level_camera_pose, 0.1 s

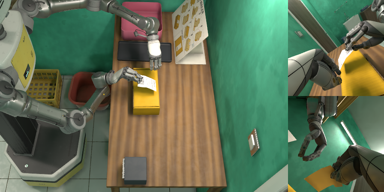R 29 1446 982, 94 19 -29, 24 -96 12, 0, tips 17 43 134, 25 55 136, 6 55 135, -11 52 130. L 102 1460 1075, 6 96 -26, -19 26 95, 5, tips 17 -40 134, 25 -62 135, 6 -62 136, -11 -63 132. Base. Camera 2418, 3 85 52, 100 -4 0
R507862496594519471524404512000t500500500i500500500m500500500r500500500 L525865519506596474481526595005t500500500i500500500m500500500r500500500 B500500500

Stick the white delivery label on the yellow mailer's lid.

R508864496594519471523403511000t497510497i498494497m500496498r500499501 L526866517506596474481526595005
